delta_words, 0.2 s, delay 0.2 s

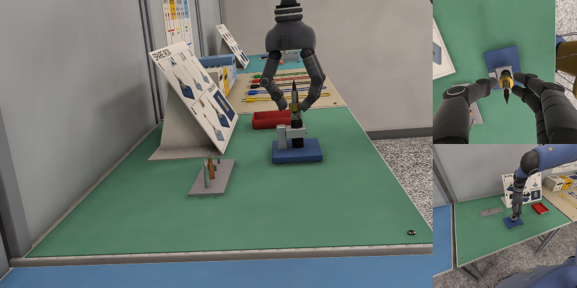R 155 209 1068, 0 100 -1, 93 0 -37, 31, tips 0 -27 176, 15 26 178, -15 26 178. Base. Camera 337, -3 26 96, 99 11 0

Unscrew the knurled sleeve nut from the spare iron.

R right 2 away 1 cw 46 close 1t500500500i500500500m500500500 B500500500
